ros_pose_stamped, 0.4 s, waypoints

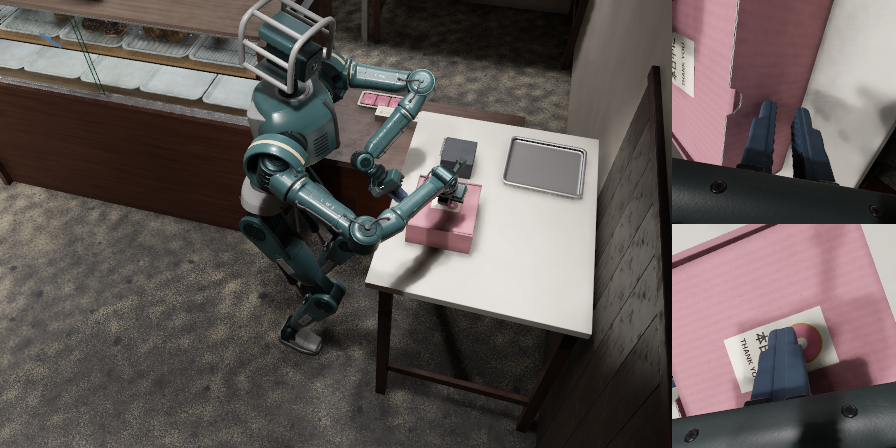R 515 17 909, 8 45 -89, 99 -12 3, 0. L 379 21 854, 71 0 -70, -70 -1 -71, 14. Base. Camera 590 -1287 2300, -21 61 -76, 96 29 -4
right_pose: {position: {x: 0.5146, y: 0.0168, z: 0.9085}, orientation: {x: -0.726, y: -0.646, z: -0.186, w: 0.145}}
right_gripper: {position: 0.0000}
left_pose: {position: {x: 0.3786, y: 0.0212, z: 0.8543}, orientation: {x: -0.656, y: 0.649, z: -0.273, w: 0.272}}
left_gripper: {position: 0.0144}
base: {forward: 0.0000, left: 0.0000, turn_left: 0.000}

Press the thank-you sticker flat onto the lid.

right_pose: {position: {x: 0.5098, y: 0.0164, z: 0.8984}, orientation: {x: -0.726, y: -0.645, z: -0.186, w: 0.146}}
right_gripper: {position: 0.0008}
left_pose: {position: {x: 0.3785, y: 0.0213, z: 0.8545}, orientation: {x: -0.656, y: 0.650, z: -0.273, w: 0.272}}
base: {forward: 0.0000, left: -0.0001, turn_left: 0.000}
